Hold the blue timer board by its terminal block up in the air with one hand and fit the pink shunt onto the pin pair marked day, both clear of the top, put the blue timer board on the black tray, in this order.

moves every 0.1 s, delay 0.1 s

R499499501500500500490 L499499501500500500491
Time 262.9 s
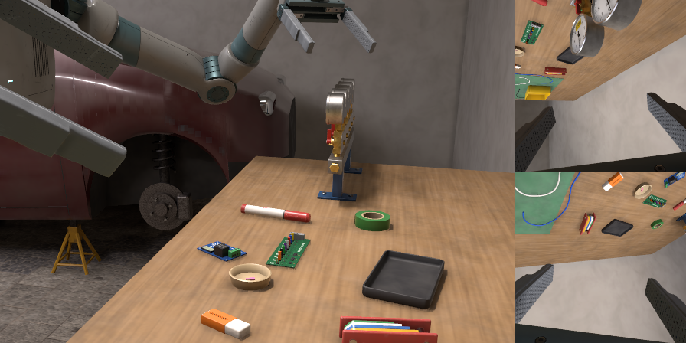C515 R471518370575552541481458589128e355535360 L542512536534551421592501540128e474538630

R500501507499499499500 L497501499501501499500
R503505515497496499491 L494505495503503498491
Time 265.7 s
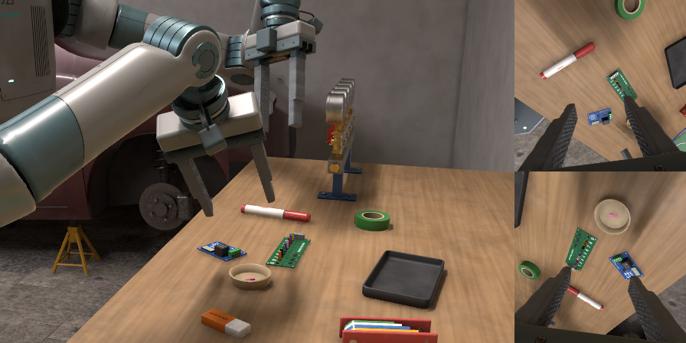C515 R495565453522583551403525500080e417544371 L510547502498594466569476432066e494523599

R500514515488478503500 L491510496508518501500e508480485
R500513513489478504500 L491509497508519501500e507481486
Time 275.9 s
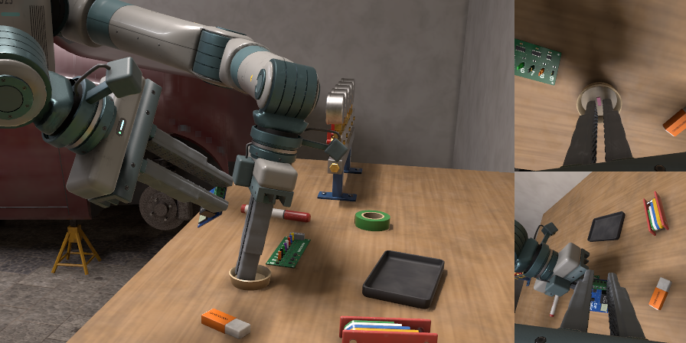C515 R490549413567554550484577438019e367493350 L496588441480598497515500401009e485517525

L499501501
hold
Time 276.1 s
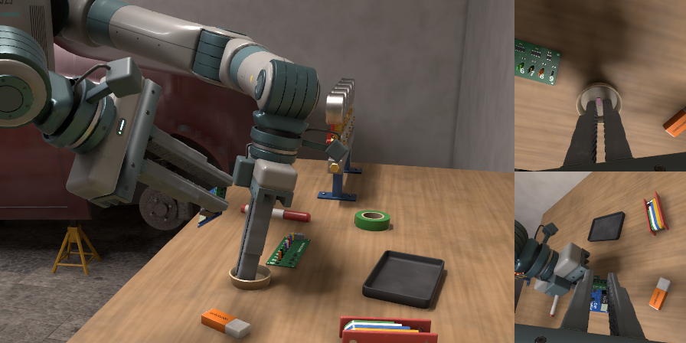C515 R490549413567554550484577438019e367493350 L496588441480598497515500401009e485517525

L499501501
L499499501
hold
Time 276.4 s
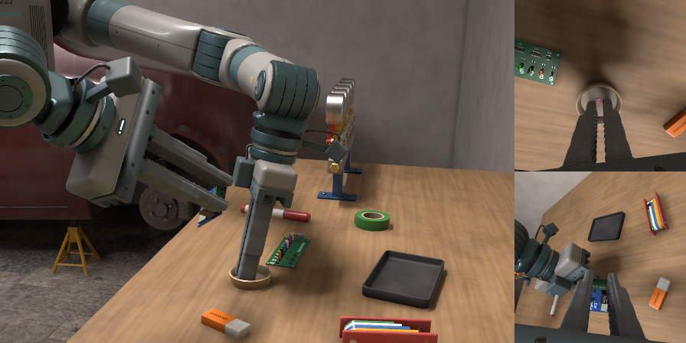C515 R490549413567554550484577438019e367493350 L496588441480598497515500401009e485517525

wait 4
L499499502500500500491
hold
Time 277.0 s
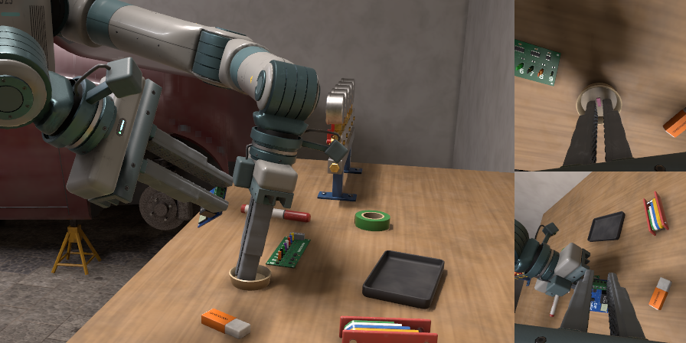C515 R490549413567554550484577438019e367493350 L496588441480598497515500401009e485517525

hold
L499499501
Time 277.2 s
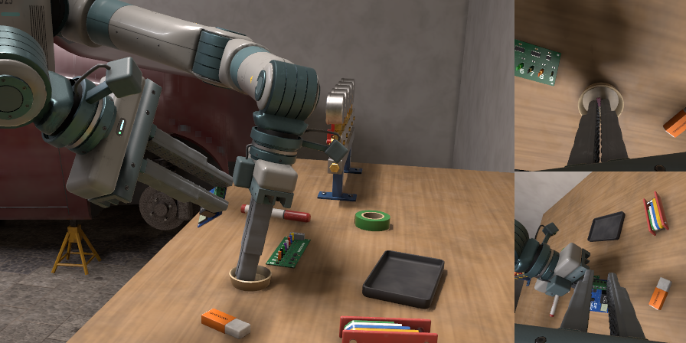C515 R490549413567554550484577438019e367493350 L496588441480598497515500401004e485517525

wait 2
R500500502 L499492501
R500503503 L498483501
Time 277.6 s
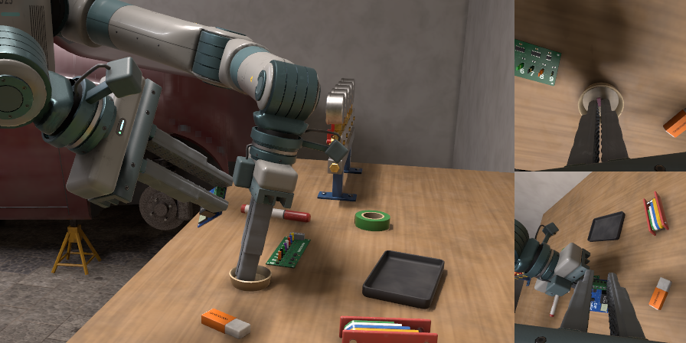C515 R490549413567554550484577438019e367493350 L496588441480598497515500401004e485517525

R501506504501500499500 L497469502498499500500
R502509506 L494457502496498501500
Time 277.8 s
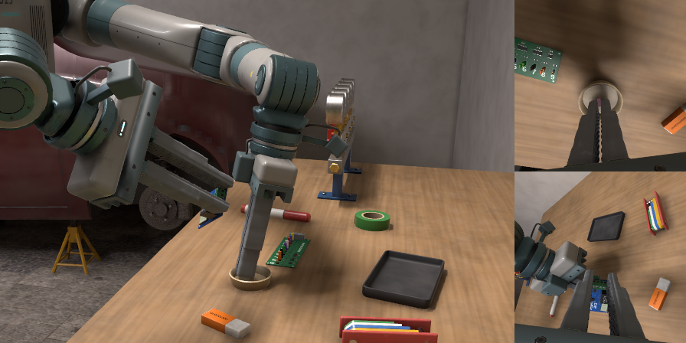C515 R491550413567554550484577438019e367493350 L496585441480598497515500401004e485516525

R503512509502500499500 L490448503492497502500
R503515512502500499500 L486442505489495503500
